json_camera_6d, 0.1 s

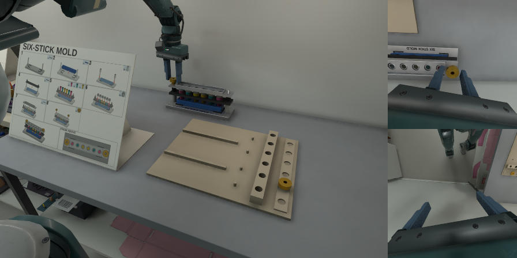R 61 6 -135, 0 84 54, 8 -54 84, 110. L -75 -191 876, 1 84 54, -82 -30 48, 38. Base. Camera 425, 0 -84 -54
{"right": {"position": [0.061, 0.006, -0.135], "rotation": [-0.997, -0.040, 0.071, 0.081, -0.539, 0.839], "gripper": 0.110}, "left": {"position": [-0.075, -0.191, 0.876], "rotation": [-0.566, 0.449, -0.691, -0.824, -0.302, 0.480], "gripper": 0.038}, "base": [0.000, 0.000, 0.000]}

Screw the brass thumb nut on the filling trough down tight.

{"right": {"position": [0.061, 0.006, -0.135], "rotation": [-0.997, -0.041, 0.071, 0.082, -0.539, 0.838], "gripper": 0.110}, "left": {"position": [-0.075, -0.191, 0.876], "rotation": [-0.568, 0.449, -0.690, -0.823, -0.302, 0.482], "gripper": 0.038}, "base": [0.000, 0.000, 0.000]}
